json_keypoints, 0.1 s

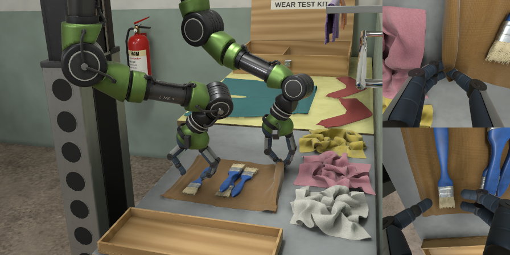R 232 -73 840, -2 0 -100, 100 -5 -2, 47, tips 0 -33 131, 12 32 133, -12 31 131. L 449 105 825, 14 0 -99, -99 1 -14, 0, tips 0 6 146, 12 -4 147, -12 -6 147. Base. Camera 628 -1185 1405, -32 89 -34, 95 32 -5
{"right": {"points": [234.6, -73.6, 960.2, 198.6, -71.8, 840.9, 265.7, -75.1, 839.6], "thumb": [0.0, -32.6, 130.8], "index": [11.5, 32.4, 132.6], "middle": [-11.5, 31.0, 131.1]}, "left": {"points": [432.3, 104.9, 943.8, 438.8, 104.9, 823.5, 458.6, 104.7, 826.3], "thumb": [0.0, 6.2, 145.7], "index": [11.5, -3.9, 146.9], "middle": [-11.5, -5.7, 147.2]}, "base": [0.0, 0.0, 0.000]}

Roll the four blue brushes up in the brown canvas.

{"right": {"points": [234.4, -73.1, 956.8, 198.1, -71.3, 837.5, 265.9, -74.6, 836.2], "thumb": [0.0, -32.5, 131.1], "index": [11.5, 31.9, 131.0], "middle": [-11.5, 31.1, 130.8]}, "left": {"points": [432.4, 104.9, 943.7, 438.9, 104.9, 823.4, 458.7, 104.7, 826.2], "thumb": [0.0, -17.9, 131.6], "index": [11.5, 14.1, 136.9], "middle": [-11.5, 13.5, 136.9]}, "base": [0.2, 0.0, 0.000]}
